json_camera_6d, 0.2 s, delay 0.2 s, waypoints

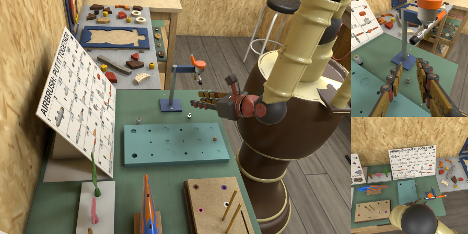R 83 -56 958, -59 -12 80, 75 -45 48, 31. Base. Camera 713, 10 -73 -68
{"arm": {"position": [0.083, -0.056, 0.958], "rotation": [-0.303, -0.883, -0.360, 0.751, -0.453, 0.480], "gripper": 0.031}, "base": [0.000, 0.000, 0.000]}

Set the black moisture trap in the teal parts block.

{"arm": {"position": [-0.008, -0.047, 0.942], "rotation": [-0.431, -0.900, 0.064, 0.820, -0.362, 0.444], "gripper": 0.031}, "base": [0.000, -0.001, 0.000]}
